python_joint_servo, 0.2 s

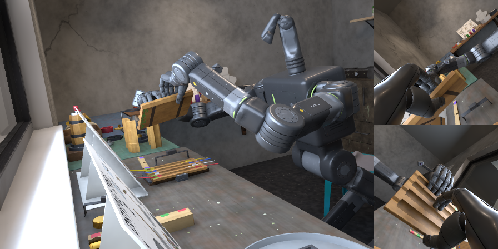R joints 80 36 -43 71 143 -76 -64, 558 -101 217, -7 79 -62, -6 61 79, 61, tips 15 10 124, 22 84 125, 6 87 126, -10 43 56, -22 42 51. L joints 95 27 -52 88 116 -61 -32, 516 -35 270, 6 -57 -82, 1 82 -57, 3, tips 19 -35 124, 20 -54 124, 5 -50 123, -12 -49 121, -27 -53 109. Torso joints 170. Base. Camera 793 1083 390, -26 -95 -18, -95 28 -12
right.servo_j([1.401, 0.620, -0.755, 1.233, 2.488, -1.322, -1.120])
right.gripper.move(0.061)
right.move_thumb(0.015, 0.010, 0.124)
right.move_index(0.022, 0.084, 0.125)
right.move_middle(0.006, 0.087, 0.126)
right.move_ring(-0.010, 0.043, 0.056)
right.move_little(-0.022, 0.042, 0.051)
left.servo_j([1.651, 0.474, -0.902, 1.532, 2.022, -1.060, -0.561])
left.gripper.move(0.003)
left.move_thumb(0.019, -0.035, 0.124)
left.move_index(0.020, -0.054, 0.124)
left.move_middle(0.005, -0.050, 0.123)
left.move_ring(-0.012, -0.049, 0.121)
left.move_little(-0.027, -0.053, 0.109)
torso.move(0.170)
base.move(0.000, 0.000, 0.000)

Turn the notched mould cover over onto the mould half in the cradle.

right.servo_j([1.404, 0.620, -0.760, 1.240, 2.480, -1.318, -1.117])
right.gripper.move(0.048)
right.move_thumb(0.015, 0.008, 0.124)
right.move_ring(-0.010, 0.044, 0.055)
left.servo_j([1.654, 0.470, -0.904, 1.530, 2.020, -1.061, -0.559])
left.gripper.move(0.000)
left.move_thumb(0.020, -0.077, 0.100)
left.move_index(0.020, -0.035, 0.114)
left.move_middle(0.005, -0.042, 0.119)
left.move_ring(-0.012, -0.047, 0.120)
left.move_little(-0.027, -0.053, 0.108)
